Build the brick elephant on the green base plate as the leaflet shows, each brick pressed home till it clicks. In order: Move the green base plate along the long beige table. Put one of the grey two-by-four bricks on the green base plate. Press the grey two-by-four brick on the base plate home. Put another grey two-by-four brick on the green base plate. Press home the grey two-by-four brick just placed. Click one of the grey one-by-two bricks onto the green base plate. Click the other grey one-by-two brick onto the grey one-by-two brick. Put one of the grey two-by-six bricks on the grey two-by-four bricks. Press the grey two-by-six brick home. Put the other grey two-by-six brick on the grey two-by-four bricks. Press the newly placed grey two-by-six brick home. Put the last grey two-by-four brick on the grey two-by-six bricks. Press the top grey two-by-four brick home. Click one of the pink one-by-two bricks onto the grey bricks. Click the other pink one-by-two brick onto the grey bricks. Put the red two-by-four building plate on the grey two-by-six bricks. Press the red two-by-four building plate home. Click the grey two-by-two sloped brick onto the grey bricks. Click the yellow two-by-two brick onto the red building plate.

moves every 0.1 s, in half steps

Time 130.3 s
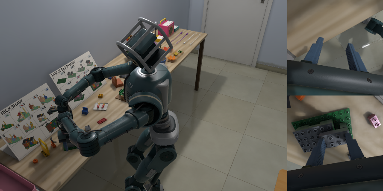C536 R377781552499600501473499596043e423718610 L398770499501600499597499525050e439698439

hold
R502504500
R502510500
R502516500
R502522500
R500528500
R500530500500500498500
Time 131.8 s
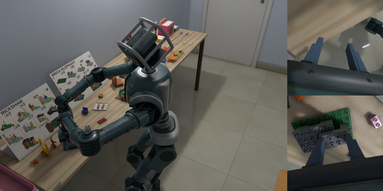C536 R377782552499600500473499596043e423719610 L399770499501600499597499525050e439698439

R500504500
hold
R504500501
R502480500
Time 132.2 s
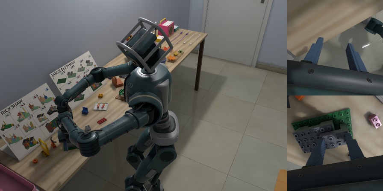C536 R377782552499600501473499596043e423718610 L398770499501600499597499525050e440698439

R499460506500504500500
R493462521500526500500
R488482540500550500500
R485500552500564500500
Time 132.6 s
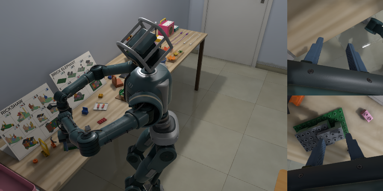C536 R376776556499600501490499600044e423715614 L398770499501600499597499525050e440698439

R482506553500566500500
R483510551500566498500
R483512551500566498510
R485518552500566500500
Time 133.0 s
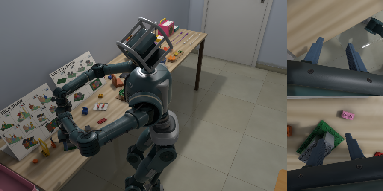C536 R372778567500600501537499593047e424716620 L398770499501600499597499525050e440698439

R485526552500566500500
R486542546500560500500
R488554538500550500500
R494556525500530500500
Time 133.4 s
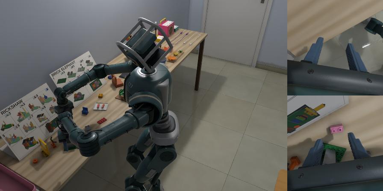C536 R370785577501600501573499569054e426720624 L398770499501600499597499525050e440698439

R497546512500512500500
R500528502
hold
hold
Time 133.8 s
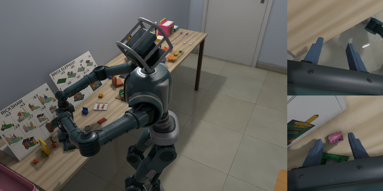C536 R369792578501600501576499565054e427723623 L398770499501600499597499525050e439698439

hold
R500512502500496502500
R499526506498494501500
R499532506
R497524503500496500460
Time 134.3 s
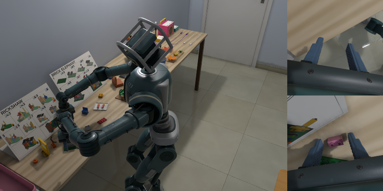C536 R369796579500600500574500567054e427725623 L398770499501600499597499525050e439698439

R500514500500498500460
R500506500500500500460
R500500500500500502460
hold
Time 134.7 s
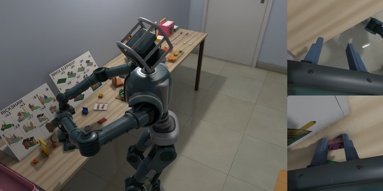C536 R369798579500600500574500568031e427726623 L398770499501600499597499525050e439698439

hold
R500496500
R500476500
R498450500
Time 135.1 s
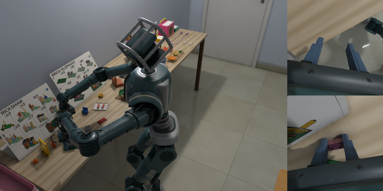C536 R369796579499600500574501568031e427725623 L398770499501600499597499525050e439698439

R500422494500492500500
R503410482500482498500
R504424460500462498500
R505452439500444500500
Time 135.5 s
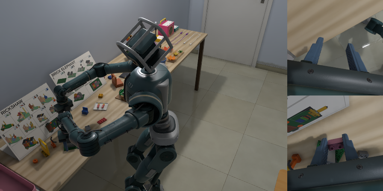C536 R369780575500600499564501577031e425717624 L398770499501600499597499525050e439698439

R506474429500434500500
R506484429500432500500
R506492429500432500500
R506496429500432500500
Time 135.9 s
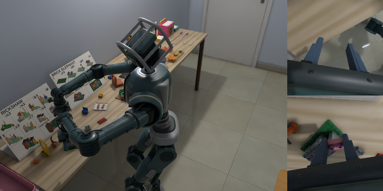C536 R370776560500600500520500598031e423715613 L398770499501600499597499525050e439698439

R505500431500434502500
R504504437500440502500
R504512453500456502500
R501518471500472500500
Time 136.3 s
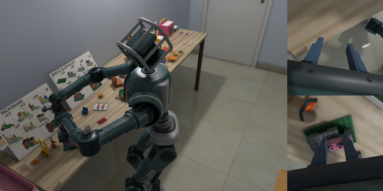C536 R371776548500600500479500598031e422714602 L398770499501600499597499525050e439698439

R501516488500486500500
R501506496
hold
hold
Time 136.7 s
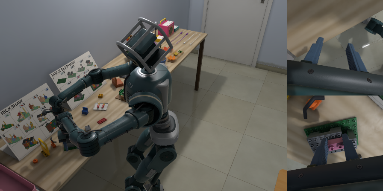C536 R371778546500600500473500596031e423715600 L398770499501600499597499525050e439698439

R498510500502502499500
R496520499504502499500
R499524498
R500520500
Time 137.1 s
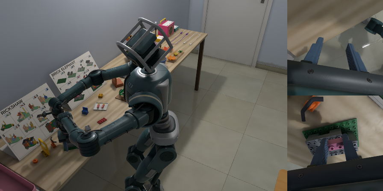C536 R371781546500600502474499597031e423716597 L398770499501600499597499525050e440698439

R502518500
R504516501
R504514501
R502512500
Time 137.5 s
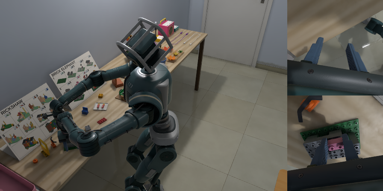C536 R371785546500600502474499596031e423718598 L398770499501600499597499525050e440698439

R500516500
R500520500
R500518500
R500512500
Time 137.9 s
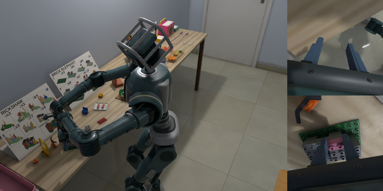C536 R371787546500600501474499596031e424719597 L398770499501600499597499525050e439698439

R500506500
R500502500
R500500500
hold
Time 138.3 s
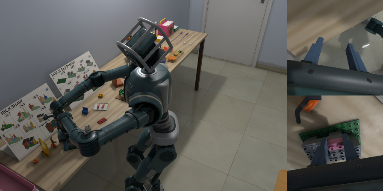C536 R371787546500600501474499596031e424719597 L398770499501600499597499525050e439698439

hold
R500500500500500500510
R500500500500500500507
hold
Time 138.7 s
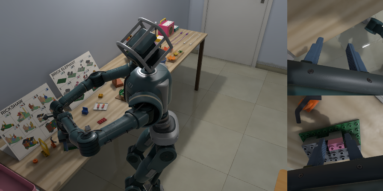C536 R371787546500600501474499596037e424719597 L398770499501600499597499525050e440698439

hold
R500486500
R500464500500502500500
R512452519500516500500
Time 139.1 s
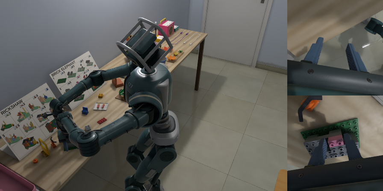C536 R371782546500600501475499597038e423717598 L398770499501600499597499525050e440698439

R532460552500538500500e498494588
R548474578500558500500
R554484586500566500500
R556488587500568500500
